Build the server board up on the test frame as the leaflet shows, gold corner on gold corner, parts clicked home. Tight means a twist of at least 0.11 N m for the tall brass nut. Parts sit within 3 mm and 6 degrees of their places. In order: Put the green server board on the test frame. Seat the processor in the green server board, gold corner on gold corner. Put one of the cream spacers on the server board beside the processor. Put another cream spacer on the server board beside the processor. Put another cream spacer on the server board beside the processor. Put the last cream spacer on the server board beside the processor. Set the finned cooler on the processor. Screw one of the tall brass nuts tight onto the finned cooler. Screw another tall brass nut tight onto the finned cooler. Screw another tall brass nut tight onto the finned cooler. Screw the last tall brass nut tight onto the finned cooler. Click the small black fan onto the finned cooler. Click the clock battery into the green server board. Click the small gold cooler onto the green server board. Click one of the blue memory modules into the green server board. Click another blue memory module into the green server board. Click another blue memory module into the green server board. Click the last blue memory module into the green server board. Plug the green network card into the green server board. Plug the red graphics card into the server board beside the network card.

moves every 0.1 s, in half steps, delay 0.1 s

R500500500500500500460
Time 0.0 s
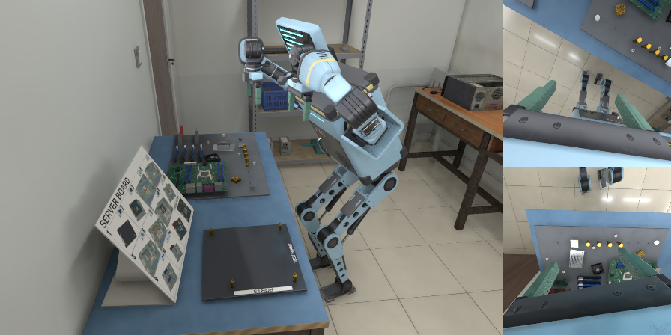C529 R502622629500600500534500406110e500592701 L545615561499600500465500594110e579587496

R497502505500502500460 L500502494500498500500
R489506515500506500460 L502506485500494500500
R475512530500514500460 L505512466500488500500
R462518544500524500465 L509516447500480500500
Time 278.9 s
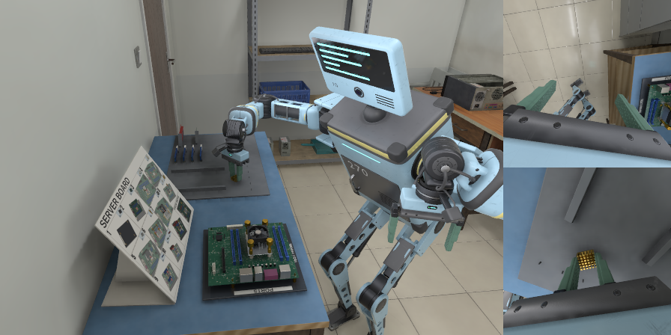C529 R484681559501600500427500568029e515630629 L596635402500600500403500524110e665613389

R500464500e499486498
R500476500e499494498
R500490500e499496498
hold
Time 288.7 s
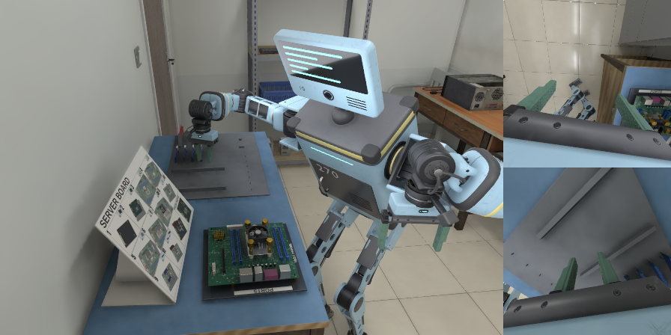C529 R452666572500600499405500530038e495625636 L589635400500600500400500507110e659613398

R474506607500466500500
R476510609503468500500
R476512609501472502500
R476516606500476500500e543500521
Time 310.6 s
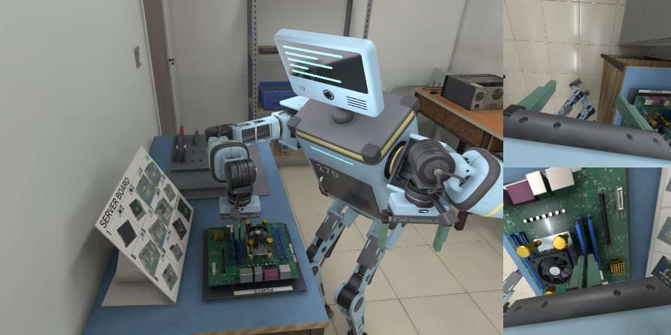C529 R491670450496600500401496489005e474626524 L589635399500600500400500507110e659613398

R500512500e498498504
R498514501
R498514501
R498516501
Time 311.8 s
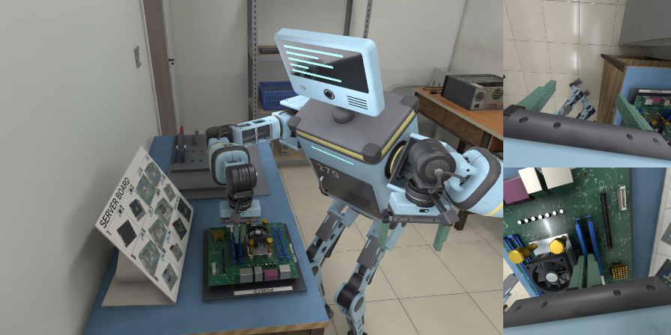C529 R491673450495600499401495489005e473627524 L590635400500600500400500507110e659613398

hold
hold
hold
hold
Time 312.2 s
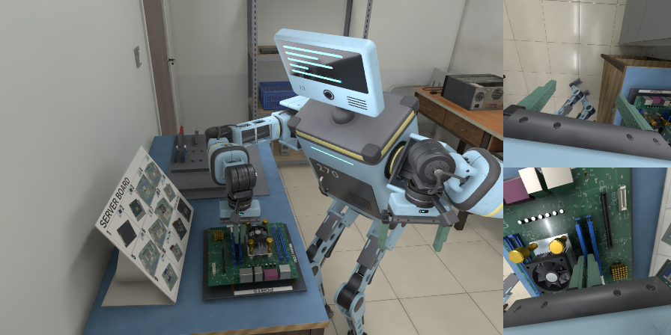C529 R491673450496600499401496489005e473627524 L590635399500600500400500507110e659613398

R500502503502500499510
R500502503502500499505
hold
hold
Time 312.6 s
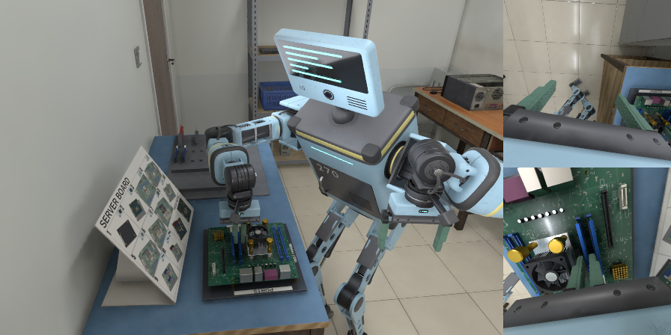C529 R491674451497600500401497489010e473627524 L589635400500600500400500507110e659613398

R500498500
R502490499
R500484500
R497482505
R492482515
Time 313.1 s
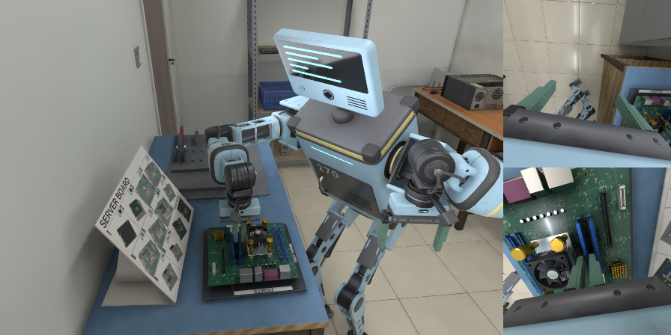C529 R491671451497600500401497489010e473626525 L589635399500600500400500507110e659613398

R483482539
R475484562
R465486581
R460488594
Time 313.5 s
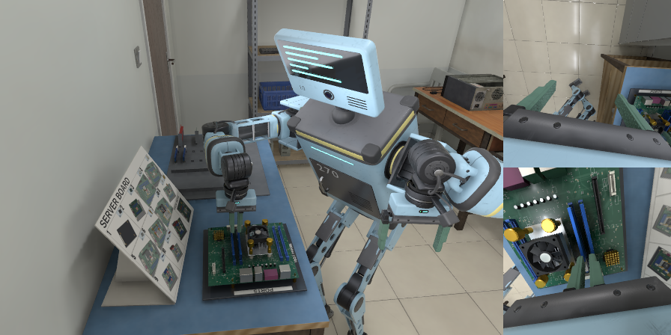C529 R488668459496600500401496489010e469625532 L589635399500600500400500507110e659613398

R458492598
R459496599
R459496599502502499500
R458496598
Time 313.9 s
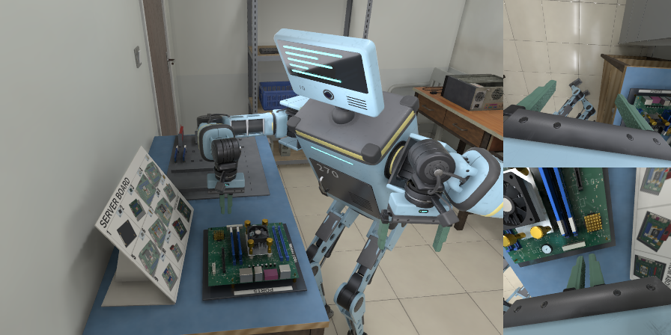C529 R478666482496600499401496489010e461625559 L589635399500600500400500507110e659613398

R458496598502500499500
R460498597e502498602
R458498598502500499500e509498604
R456498599e516500600
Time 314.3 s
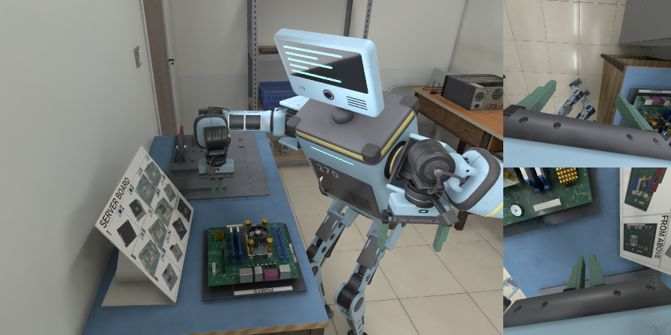C529 R469665504497600500401497490010e461626582 L589635399500600500400500507110e659613398

R458498598502500499500e523496599
R460498597e529498597
R458498598
R456500599502500499500
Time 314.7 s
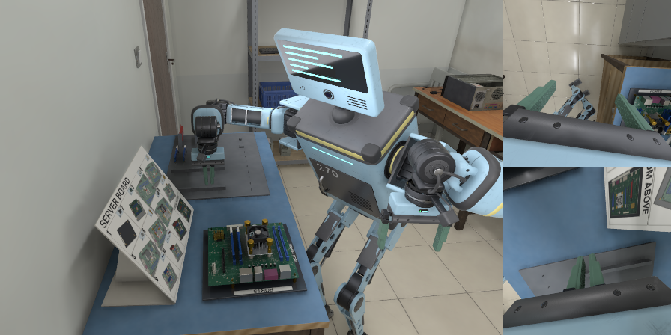C529 R460665526498600500401498490010e468626603 L589635399500600500400500507110e659613398

R458500598
R460500597
R458500598502502499500
R457500596
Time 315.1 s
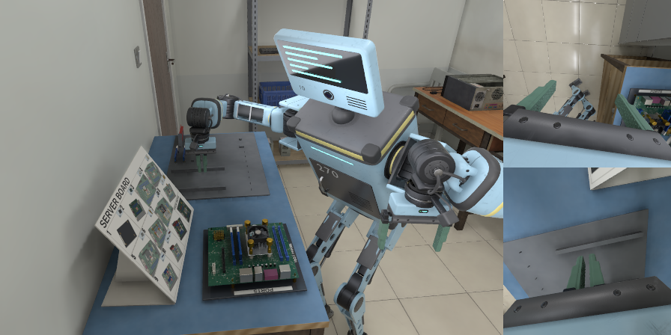C529 R451665547499600500401499490010e478626620 L589635400500600500400500507110e659613398

R456502599
R458502598
R460502597
R458504598
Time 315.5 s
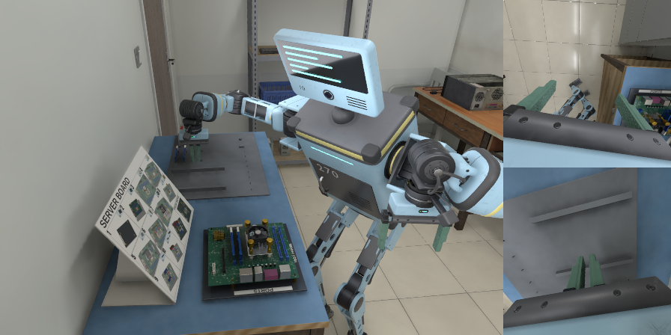C529 R442665569499600500400499490010e488625630 L589635400500600500400500507110e659613398

R458504598
R458506598e528502526
R458508598502500499500e523502517
R458512598e516502512
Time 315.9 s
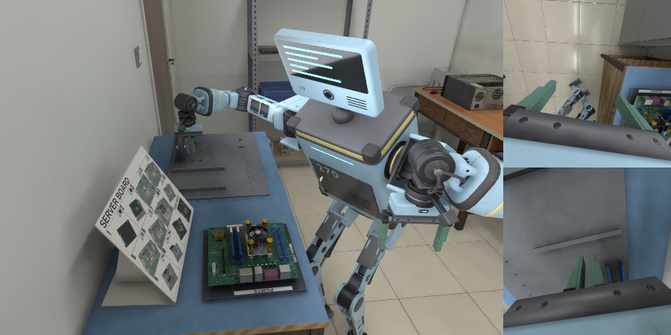C529 R434666588499600500400500490010e493625635 L589635399500600500400500507110e659613398

R460516594e509502508
R463518588
R470520572
R479524552
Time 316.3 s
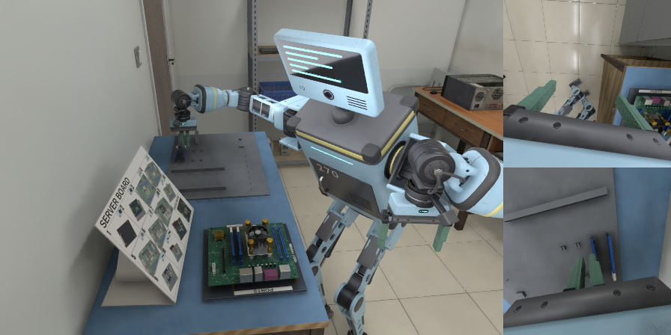C529 R426669608500600500400500490010e496625637 L589635399500600500400500507110e659613398

R488522529
R493520514
R497512505
hold
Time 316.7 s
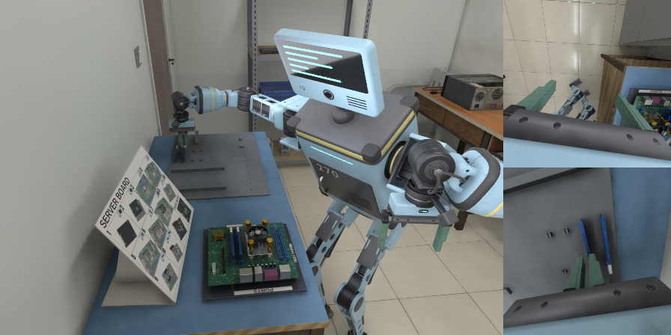C529 R423674616500600501400500490010e496625637 L589635399500600500400500507110e659613398

hold
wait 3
R500498497
hold
hold
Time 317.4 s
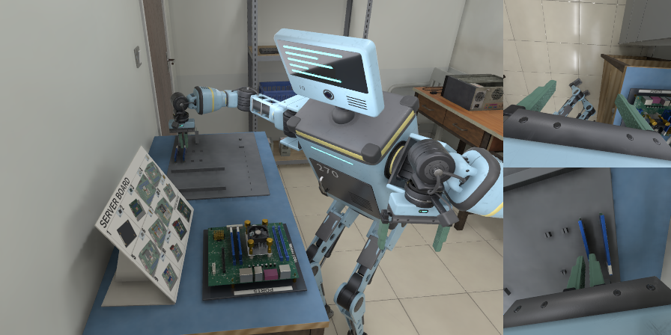C529 R423674616500600501400500490010e496625637 L589635399500600500400500507110e659613398

R500502500500500500523
R497512497
R496524495499500498500
R499530496
